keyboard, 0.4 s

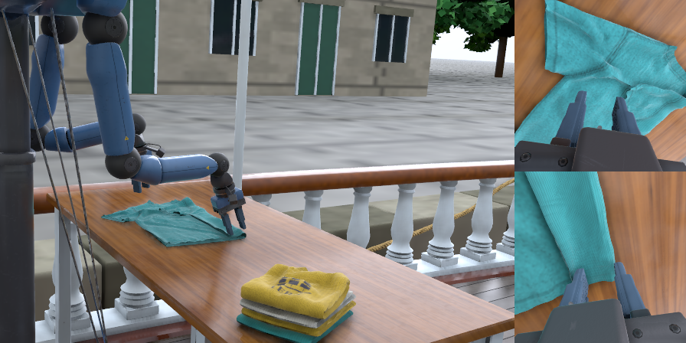R -35 578 1954, 30 94 16, 82 -34 45, 36. L -369 498 2117, 9 98 18, 45 -20 87, 36. Base. Camera 612, 1 20 98, 100 -6 0

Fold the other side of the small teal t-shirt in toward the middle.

R> a19 r1 s11 L> a18 f17 s5 k3 j1
